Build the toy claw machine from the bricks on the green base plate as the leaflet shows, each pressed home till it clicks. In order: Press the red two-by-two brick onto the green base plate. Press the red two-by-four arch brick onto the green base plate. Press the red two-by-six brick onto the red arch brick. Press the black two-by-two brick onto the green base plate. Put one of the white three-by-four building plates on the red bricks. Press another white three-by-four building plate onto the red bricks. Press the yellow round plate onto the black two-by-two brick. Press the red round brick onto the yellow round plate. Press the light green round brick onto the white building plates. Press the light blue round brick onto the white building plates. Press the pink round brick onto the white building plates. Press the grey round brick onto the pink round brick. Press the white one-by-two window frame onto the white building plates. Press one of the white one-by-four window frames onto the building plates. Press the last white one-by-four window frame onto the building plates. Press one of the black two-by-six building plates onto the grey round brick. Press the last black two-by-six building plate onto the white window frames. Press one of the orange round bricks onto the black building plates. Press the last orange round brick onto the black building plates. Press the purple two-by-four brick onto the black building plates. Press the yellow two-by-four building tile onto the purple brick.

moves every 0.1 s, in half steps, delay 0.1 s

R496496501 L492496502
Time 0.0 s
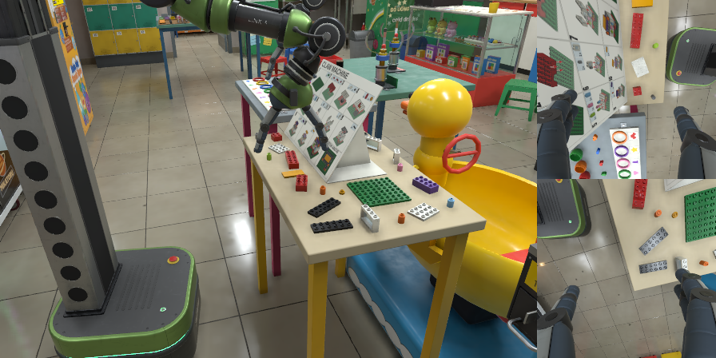C528 R509585453500600500600500508126t500425646i512574647m488574647e446500468 L515574574500600500400500492126t500575645i512426647m488426647e455479582

hold
hold
hold
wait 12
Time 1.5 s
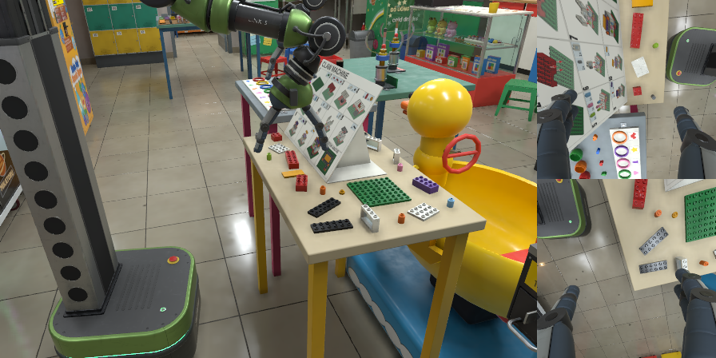C528 R509585453500600500600500508126t500425646i512574647m488574647e446500468 L515574574500600500400500492126t500575645i512426647m488426647e455478582

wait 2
Rt500501500i500499500m500499500 L490496501t500499500i500501500m500501500e494512500
Rt500509500i500491500m500491500 L480506502t500491500i500509500m500509500e473542501
Rt500512500i500488500m500488500 L467518501500502500500t500488500i500512500m500512500
Rt500511499i500489499m500489499 L458530500500504500500t500489500i500511500m500511500
Rt500510499i500490499m500490499 L456540498500506500500t500489500i500511500m500511500
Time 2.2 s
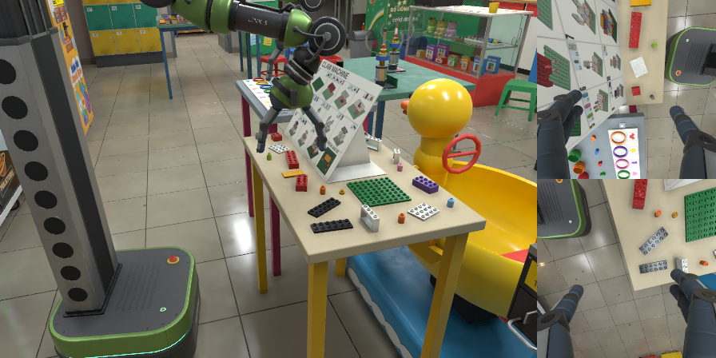C528 R509585453500600500600500508115t500433646i512565647m488565647e446500468 L513575574500600500400500493116t500567646i512434647m488434647e451485582

Rt500511500i500489500m500489500 L451550497499506498500t500489500i500511500m500511500
Rt500512500i500488500m500488500 L449558496501506498500t500489500i500511500m500511500
Rt500512500i500488499m500488499 L441562496501506496500t500489500i500511500m500511500
Rt500512495i500488494m500488494 L439562497500506494500t500489497i500511496m500511496
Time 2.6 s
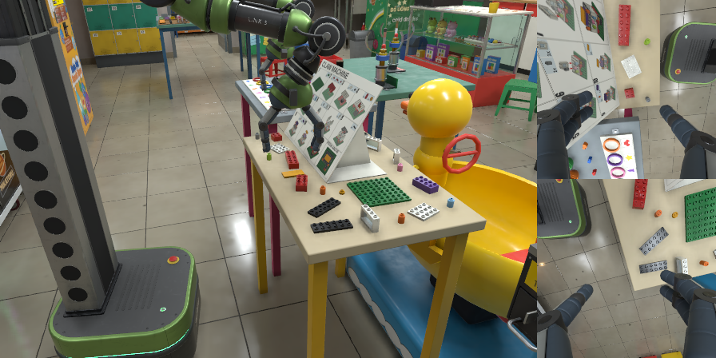C528 R509585453500600500600500508088t500447646i512552647m488552647e446500468 L506584574500600500400500496089t500554646i512448647m488448647e443495582

Rt500512490i500487489m500487489 L431562499499508490500t500489492i500511491m500511491
Rt500513485i500487486m500487486 L429558500499508488500t500488486i500513485m500513485
Rt500512489i500489490m500489490 L425554499499508488500t500488487i500512488m500512488
Rt500511494i500490495m500490495 L425550499501508487500t500489491i500511492m500511492
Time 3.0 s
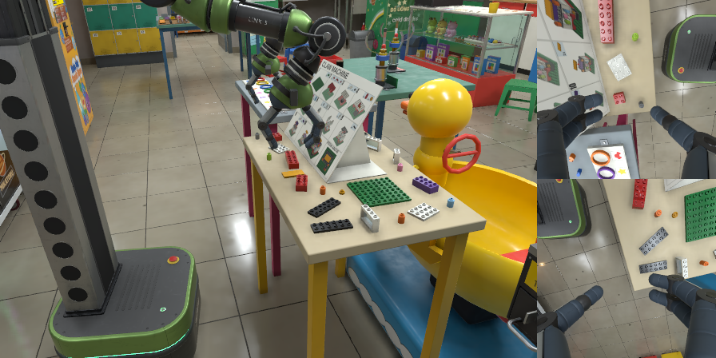C528 R509585453500600500600500508054t500463636i512534636m488534636e446500468 L495595573505600500400505501058t500539638i512464638m488464638e428508582

Rt500510497i500491498m500491498 L421544500500508485500t500489496i500510497m500510497
Rt500508499i500492499m500492499 L419540500499508484500t500491499i500512499m500512499
Rt500506500 L413534502499508482500t500498499i500501500m500501500
Rt500505500i500495500m500495500 L411528501499508482500t500491496i500506498m500506498
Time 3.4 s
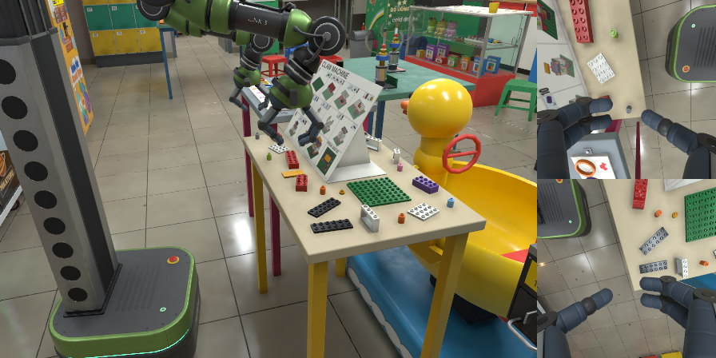C528 R509585453500600500600500508028t500477629i512522631m488522631e446500468 L480604572515599499401515506028t500524630i512479630m488479630e404520584

Rt500502499i500498499m500498499 L405522502497508482500t500495500i500504500m500504500
Rt500507496i500495498m500495498 L403518503497508482500
Rt500502499i500499500m500499500 L399512504497510482500t500498500i500502500m500502500
Rt500505498i500496499m500496499 L396506507499510484500t500490495i500507497m500507497
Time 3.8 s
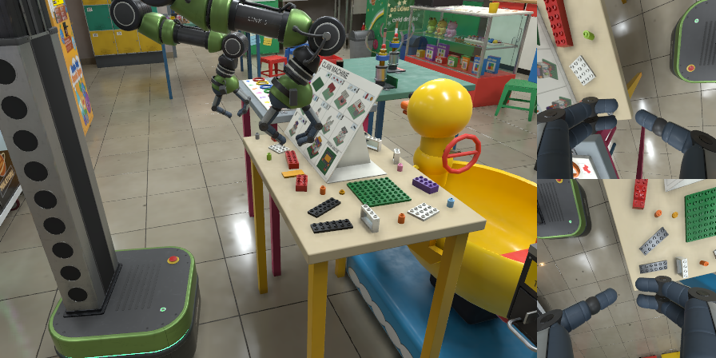C528 R509585453500600500600500508018t500483627i512518629m488518629e446500468 L464608573526597497404526511020t500519629i512482630m488482630e381525587

Rt500498502i500501501m500501501 L394502508498510486500t500500501i500500501m500500501
Rt500498502i500500501m500500501 L394498508498510486500i500499501m500499501
L396494507499510488500
L400490508499510488500t500502501
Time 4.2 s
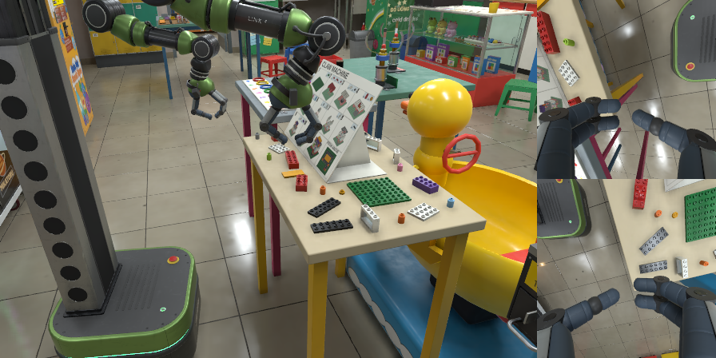C528 R509585453500600500600500508018t500482629i512517630m488517630e446500468 L448609574533594495407534516016t500517629i512484630m488484630e364525591

L409488508497510490500
L417488507498510492500
L429490508498508494500
L440490507499506496500
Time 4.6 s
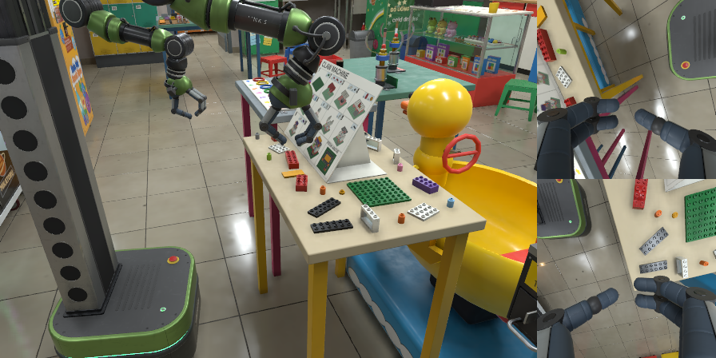C528 R509585453500600500600500508019t500482629i512517631m488517631e446500468 L430607575539592491411540522018t500519630i512483630m488483630e343520597

L454492505498506499500
L463494502
L476496503
L484498501499502498500
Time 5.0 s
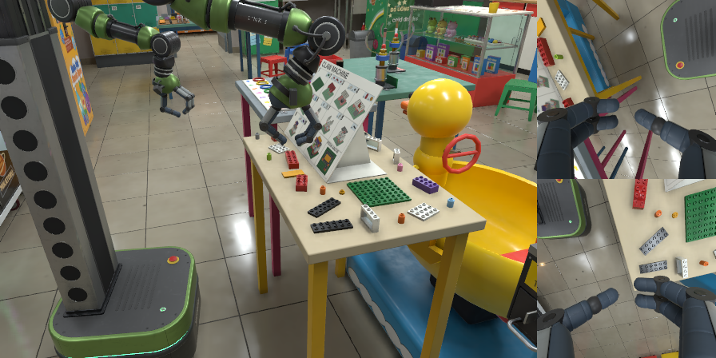C528 R509585453500600500600500508019t500482629i512517631m488517631e446500468 L422605576540591489412541524018t500519630i512483630m488483630e336517599

hold
hold
hold
hold
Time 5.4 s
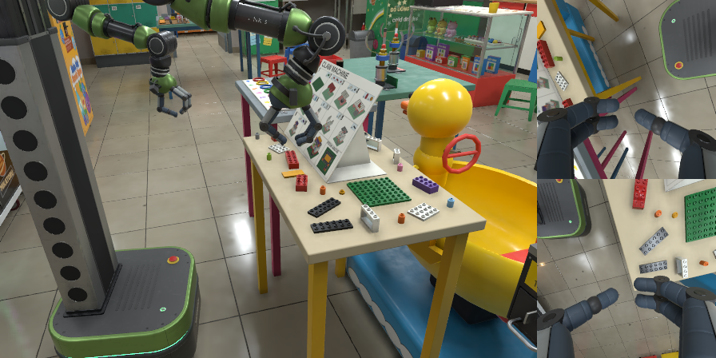C528 R509585453500600500600500508019t500482629i512517631m488517631e446500468 L421605576541591488413542524018t500519630i512483630m488483630e335516600

hold
B502500499
B507499495
B514497489
B521496483
L504500499 B528495478
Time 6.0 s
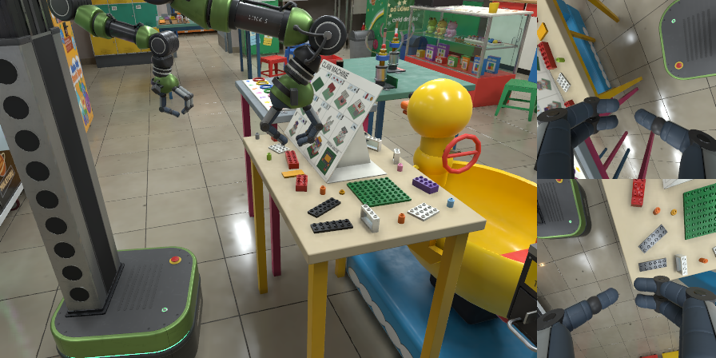C528 R510584450500600500600500505019t500482629i512517631m488517631e450499465 L425605574541591487413543526018t500519630i512483630m488483630e343516600

R504504499 B535494474
B541492469
B546491465
B549490462
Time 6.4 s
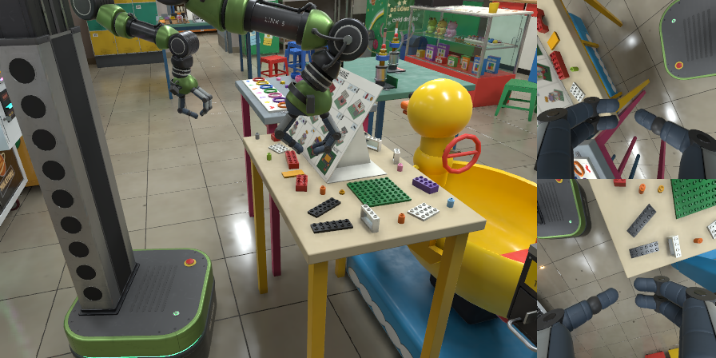C528 R520585435500600500600500497019t500482629i512517631m488517631e461499454 L445605566539591484416542534018t500519630i512483630m488483630e367516598

B552490460
B555489458
B557489456
B557488456
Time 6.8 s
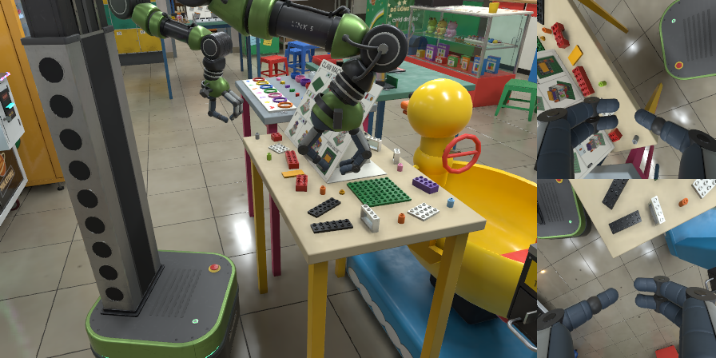C528 R530585412500600500599500484019t500482629i512517631m488517631e474499438 L473605551537591479421542544018t500519630i512483630m488483630e400516593

B557489456
B555489457
B553489459
B549490462
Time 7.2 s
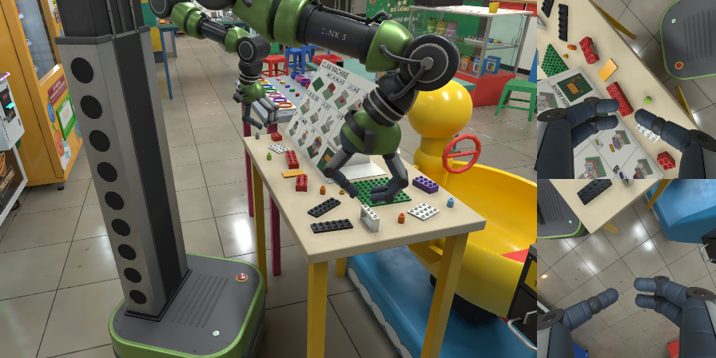C528 R538585386500600500596500471019t500482629i512517631m488517631e485500420 L499605532533591475427542554018t500519630i512483630m488483630e432516584

B545492465
B540493469
B535493473
B529494478
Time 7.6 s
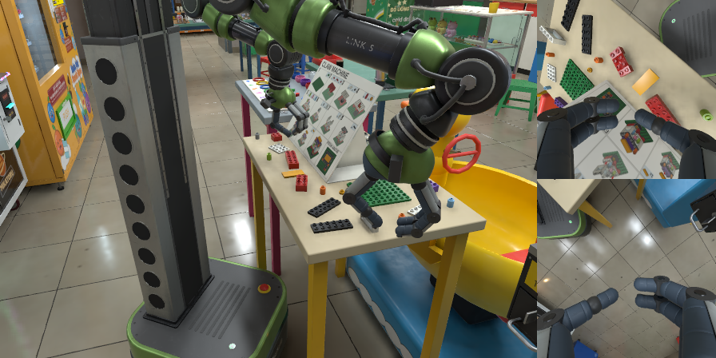C528 R541585368500600500593500462019t500482629i512517631m488517631e491500409 L516605517531591472433542561018t500519630i512483630m488483630e450516576

B522496483
B515498489
B507499494
hold
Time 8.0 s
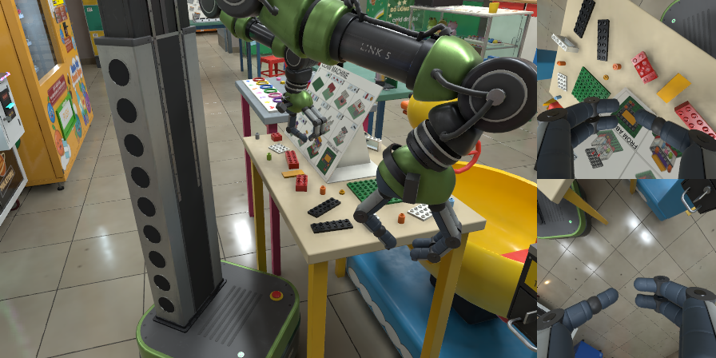C528 R542585357500600500591500457019t500482629i512517631m488517631e494500401 L526605507529591470436542564018t500519630i512483630m488483630e463516570

hold
hold
hold
hold
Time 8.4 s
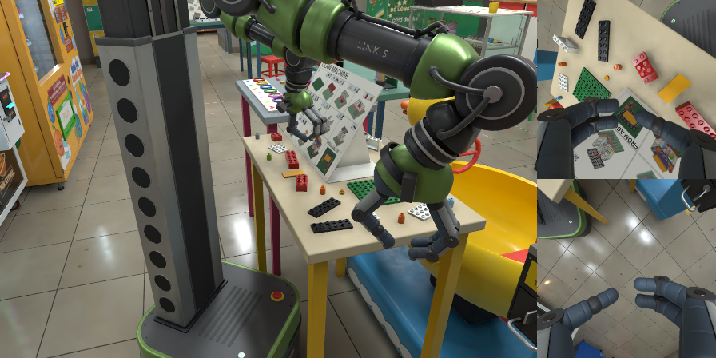C528 R541585357500600500590500457019t500482629i512517631m488517631e494500400 L525605507530591470436542565018t500519630i512483630m488483630e464516570

hold
hold
hold
hold
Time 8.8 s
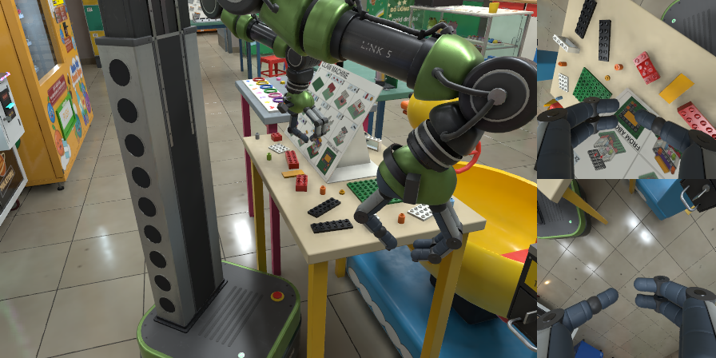C528 R542585356500600500590500457019t500482629i512517631m488517631e495500400 L526605506529591470436542565018t500519630i512483630m488483630e464516569

R497502503e503502497 L499504501
R499518501e503516497 L500520500e501522499
R500534500e503534497 L500536500e501538499
R500546500e501546499 L500546500e500548500
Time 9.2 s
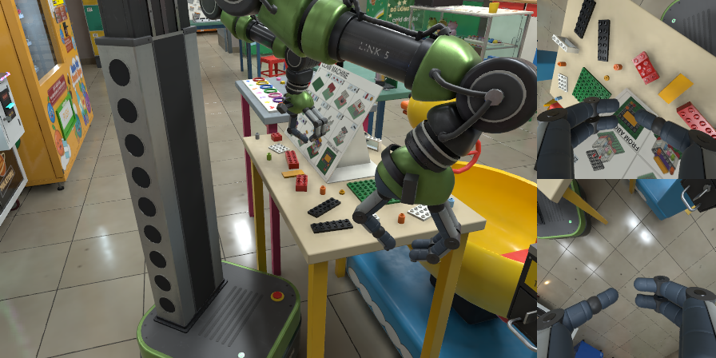C528 R542586357500600500590500457019t500482629i512517631m488517631e495500400 L526606507530591470436542565018t500519630i512483630m488483630e464517569

R500542500e500546500 L499544501e500546500
R499530501e500532500 L499530501e500534500
R497512503
hold
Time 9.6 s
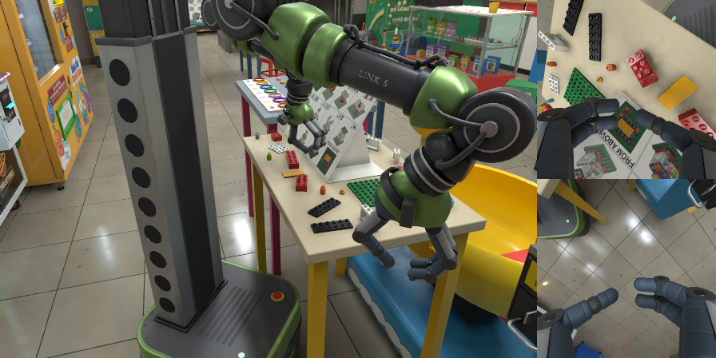C528 R542594356500600500590500457019t500482629i512517631m488517631e495509400 L526614506529591470436542565018t500519630i512483630m488483630e464526570

hold
hold
hold
L505488521507520498500
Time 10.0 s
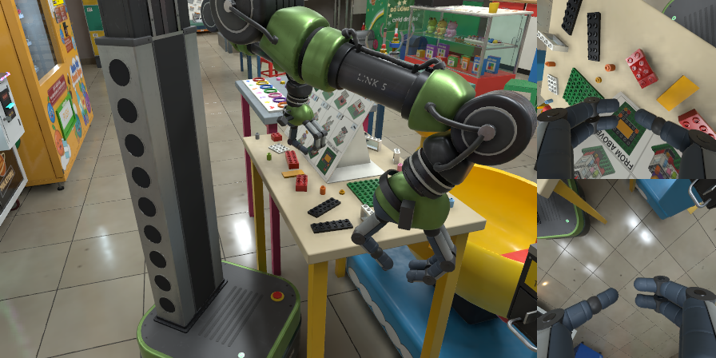C528 R542594356500600500590500457019t500482629i512517631m488517631e495509400 L526614506529591470436542565018t500519630i512483630m488483630e464526569

L509476542516540498500
L515458568525562502500
L521446585533576507500
L527434601543584516500
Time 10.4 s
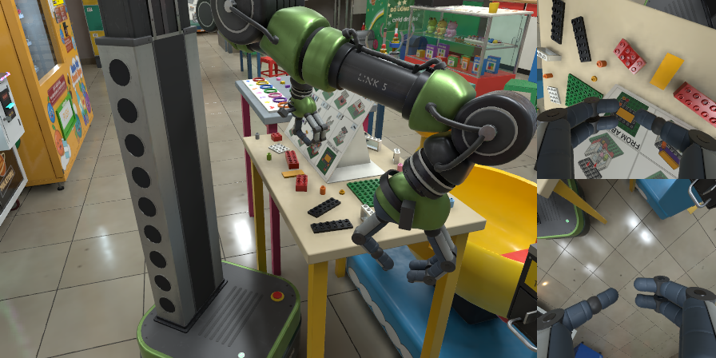C528 R542594356500600500590500457019t500482629i512517631m488517631e495509400 L528608516519594473461532586018t500519630i512483630m488483630e459525566

L530428616550588526500
L533422624554584542500
L533420627552574553500
L527420630538548562500
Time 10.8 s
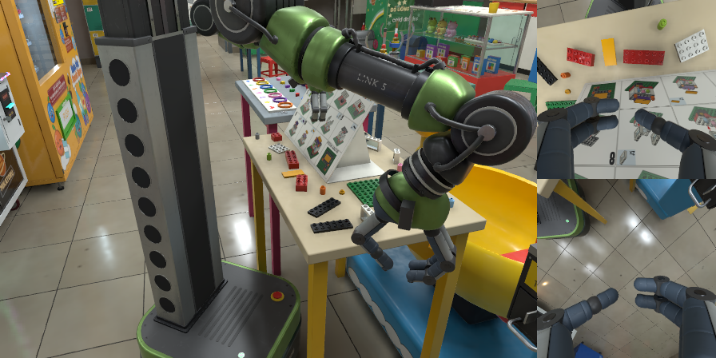C528 R542594356500600500590500457019t500482629i512517631m488517631e495509400 L533595537490599500507501600019t500519630i512483630m488483630e460528556

L516428630519520563500
L500446620495488551500
L489464606478466534500
L476484594469452515500
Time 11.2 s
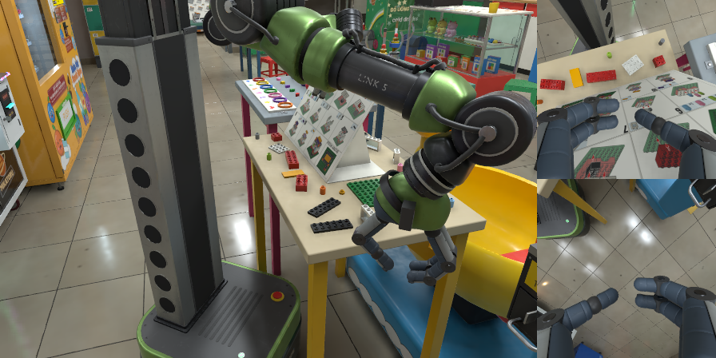C528 R542594356500600500590500457019t500482629i512517631m488517631e495509400 L534585558459591500508503600019t500519630i512483630m488483630e469532541

L469496587465444499500
L462508583466440486500
L454520578471440475500
L442542574485440466500
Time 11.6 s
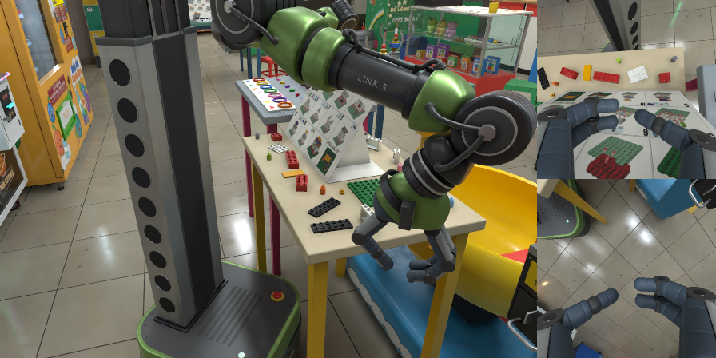C528 R542594357500600500590500457019t500482629i512517631m488517631e494509400 L528585572469589467474525593019t500519630i512483630m488483630e475533531

L426566570502444460500
L415594559526458461500
L406614545545476468500
L409622531555498481500
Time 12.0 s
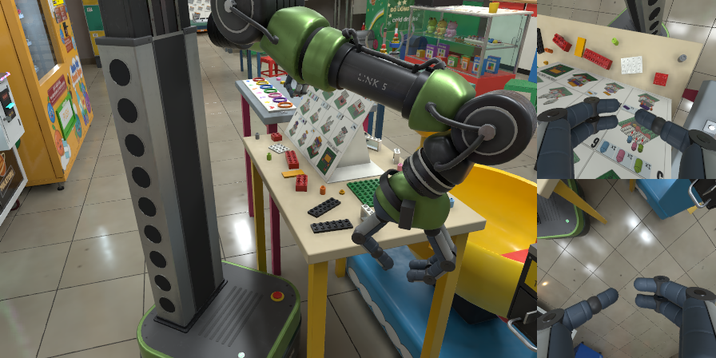C528 R542594357500600500590500457019t500482629i512517631m488517631e495509400 L517598583496595468456528586019t500519630i512483630m488483630e475531520

L417618520555514492500
L441606509544520498500
L466590503528518500500
L484566502514512500500
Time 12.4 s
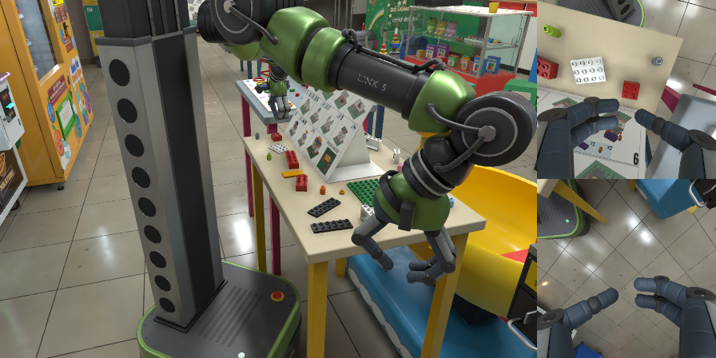C528 R542594356500600500590500457019t500482629i512517631m488517631e495509400 L503619587500600497464503593019t500519630i512483630m488483630e472525505

L493542502
L499522501
hold
hold
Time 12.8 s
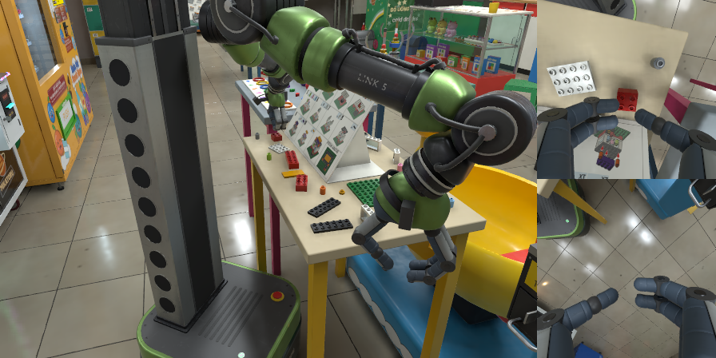C528 R542594356500600500590500457019t500482629i512517631m488517631e495509400 L503625587500600500466500594019t500519630i512483630m488483630e472525506

L499500501
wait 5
L497500503
hold
hold
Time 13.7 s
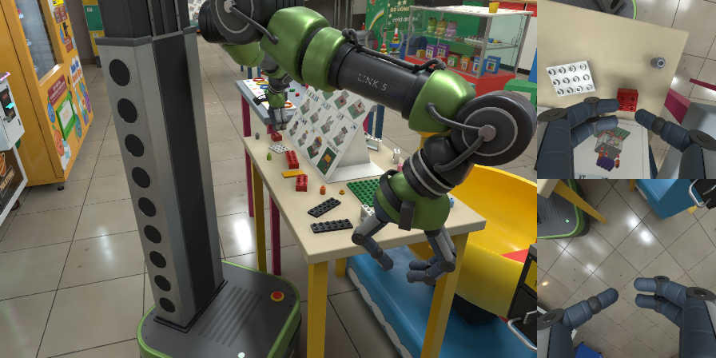C528 R542594356500600500590500457019t500482629i512517631m488517631e495509400 L502625587500600500466500594019t500519630i512483630m488483630e472525506

hold
L499514501
L499526501
L499532501
L501528501
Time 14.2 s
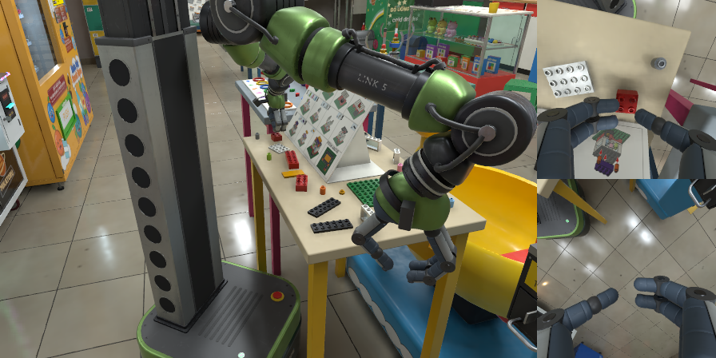C528 R542594356500600500590500457019t500482629i512517631m488517631e495509400 L502627587500600500466500594019t500519630i512483630m488483630e473526506

L499518501
L499508501
hold
Lt500496500i500504500m500504500
